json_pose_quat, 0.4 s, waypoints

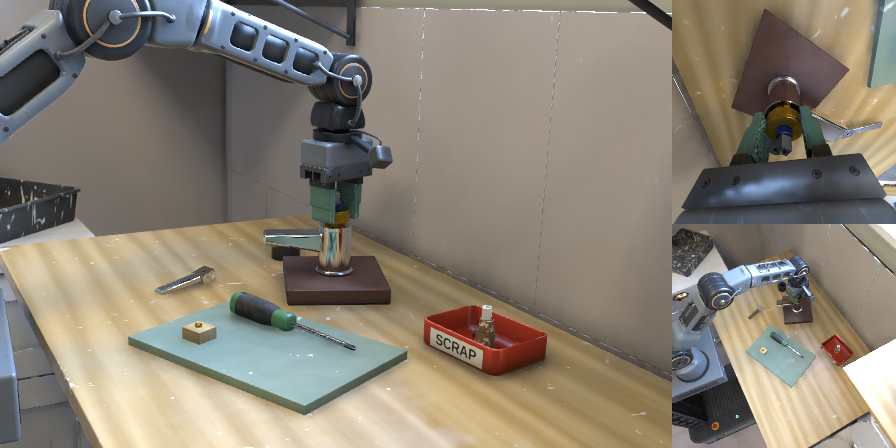R 627 90 964, 0 0 -100, -93 -37 0, 38. Camera 154 -977 1244, 39 89 -25, 92 -40 2
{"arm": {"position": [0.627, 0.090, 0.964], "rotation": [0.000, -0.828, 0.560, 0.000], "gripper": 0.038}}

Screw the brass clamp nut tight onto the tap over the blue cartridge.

{"arm": {"position": [0.626, 0.090, 0.960], "rotation": [0.000, -0.782, 0.623, 0.000], "gripper": 0.029}}
